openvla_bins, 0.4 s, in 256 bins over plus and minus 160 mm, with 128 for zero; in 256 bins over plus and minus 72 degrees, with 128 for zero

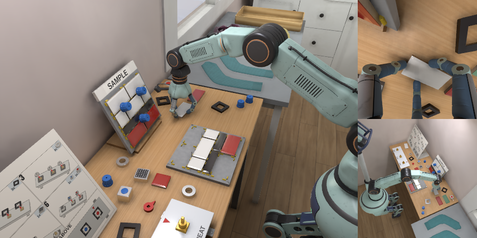R 5 -31 1225, 1 80 60, 47 -54 70, 53, tips 0 -33 142, 31 17 143, -30 16 143. Base. Camera 732, -1 -79 -61

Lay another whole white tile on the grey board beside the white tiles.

130 115 106 128 127 128 68 128 128 128 127 129 129 128 128 128 128 128 128
